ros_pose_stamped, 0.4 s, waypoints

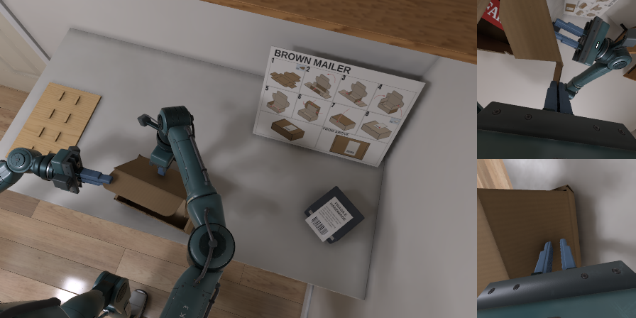R 518 4 941, -32 18 -93, 95 3 -31, 16. L 415 94 1012, 17 -98 -9, 42 -1 91, 2. Base. Camera 321 -298 1792, 33 13 -93, 39 -92 0
right_pose: {position: {x: 0.5180, y: 0.0035, z: 0.9408}, orientation: {x: -0.694, y: -0.696, z: 0.048, w: 0.179}}
right_gripper: {position: 0.0160}
left_pose: {position: {x: 0.4151, y: 0.0941, z: 1.0120}, orientation: {x: 0.706, y: 0.217, z: -0.086, w: 0.668}}
left_gripper: {position: 0.0019}
base: {forward: 0.0000, left: 0.0000, turn_left: 0.000}

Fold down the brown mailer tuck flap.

right_pose: {position: {x: 0.5130, y: 0.0033, z: 0.9373}, orientation: {x: -0.693, y: -0.696, z: 0.048, w: 0.179}}
right_gripper: {position: 0.0161}
left_pose: {position: {x: 0.4102, y: 0.0942, z: 0.9786}, orientation: {x: 0.682, y: -0.059, z: 0.190, w: 0.704}}
left_gripper: {position: 0.0000}
base: {forward: 0.0000, left: 0.0001, turn_left: 0.000}
